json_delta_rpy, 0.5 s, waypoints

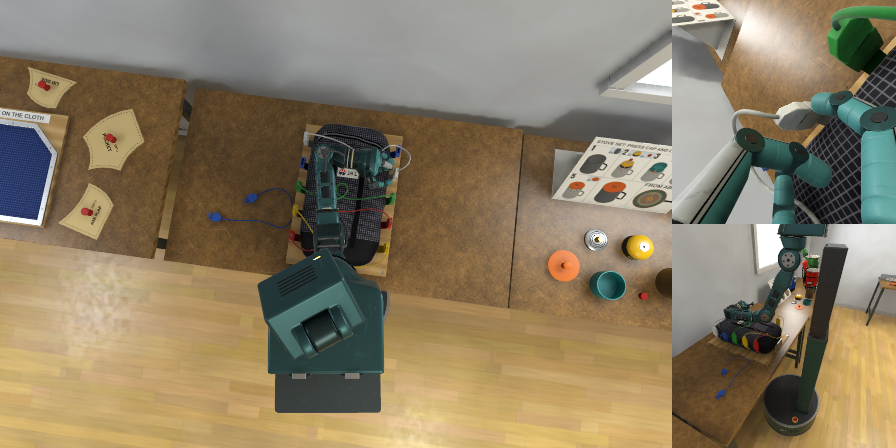R 444 -202 168, -9 -78 -62, 9 61 -79, 52, tips 0 29 107, 32 18 153, -32 18 153. Base. Camera 104 -27 1524, 12 1 -99, 0 -100 -1

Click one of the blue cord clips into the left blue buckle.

{"arm": {"position": {"x": 16.9, "y": 104.3, "z": 68.1}, "rotation": {"roll": 4.5, "pitch": -3.1, "yaw": 4.5}, "thumb": {"thumb_x": 0.0, "thumb_y": 0.1, "thumb_z": -0.1}, "index": {"index_x": 0.2, "index_y": -0.2, "index_z": -0.1}, "middle": {"middle_x": -0.3, "middle_y": -0.2, "middle_z": -0.1}}, "base": {"forward": 0.2, "left": 0.0, "turn_left": 0.0}}
